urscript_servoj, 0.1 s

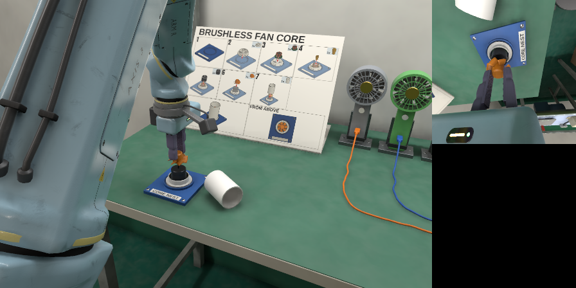R joints 1 34 26 105 -34 53 -68, 535 153 86, 1 1 -100, -100 1 -1, 19. Torso joints 429. Camera 23 -191 421, 80 39 -46, 44 -90 0
servoj([0.0159, 0.5961, 0.4565, 1.8242, -0.5950, 0.9266, -1.1892])
rq_move(188)
set_torso([0.429])

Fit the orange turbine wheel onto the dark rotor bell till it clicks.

servoj([0.0143, 0.6003, 0.4544, 1.8273, -0.5957, 0.9179, -1.1840])
rq_move(255)
